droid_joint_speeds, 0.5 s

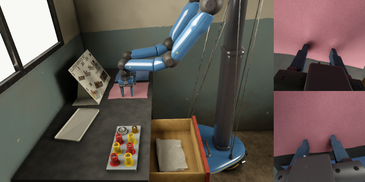R joints -14 27 62 0 -89 -77, 578 -95 815, 0 0 -100, 100 0 0, 56. L joints -15 28 59 0 -88 -75, 582 80 814, 0 0 -100, -100 0 0, 56. Torso joints 725. Base. Camera 340 1376 1545, 12 -87 -48, -99 -8 -9

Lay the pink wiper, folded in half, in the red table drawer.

[0.00, 0.01, -0.03, 0.00, 0.03, 0.00, 0.40, 0.00, 0.01, -0.04, 0.00, 0.03, 0.00, 0.41, -0.001, 0.000, 0.000, 0.000]
